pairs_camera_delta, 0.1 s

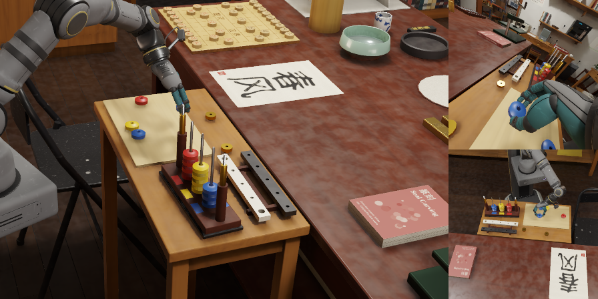R -101 -106 1786, 25 76 60, 30 53 -80, 28, tips 13 19 104, 20 60 105, 5 59 105. Base. Camera 944, 6 -85 -53

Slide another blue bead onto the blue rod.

position x=+27 y=+11 z=-59 rotation rx=-0.3 ry=+2.0 rz=+1.5 grip=-15 thumb thumb_x=+1 thumb_y=+4 thumb_z=-1 index index_x=+0 index_y=-3 index_z=-1 middle middle_x=+0 middle_y=-3 middle_z=-1 | base forward=+0 left=+0 turn_left=+0.0
